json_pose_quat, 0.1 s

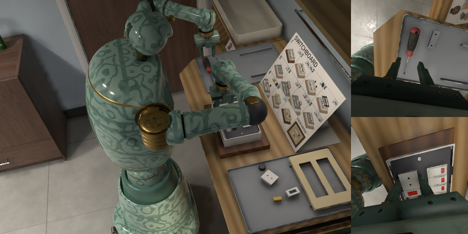R 388 34 91, 0 0 -100, 100 -4 0, 44. L 409 369 111, 0 0 -100, 100 -2 0, 44. Base. Camera 85 -1005 1242, 6 67 -74, 97 -21 -11
{"right": {"position": [0.388, 0.034, 0.091], "rotation": [0.001, -0.721, -0.693, -0.001], "gripper": 0.044}, "left": {"position": [0.409, 0.369, 0.111], "rotation": [0.001, 0.714, 0.701, 0.001], "gripper": 0.044}, "base": [0.000, 0.000, 0.000]}

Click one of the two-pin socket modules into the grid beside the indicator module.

{"right": {"position": [0.388, 0.035, 0.092], "rotation": [-0.001, -0.721, -0.693, 0.003], "gripper": 0.059}, "left": {"position": [0.408, 0.369, 0.110]}}
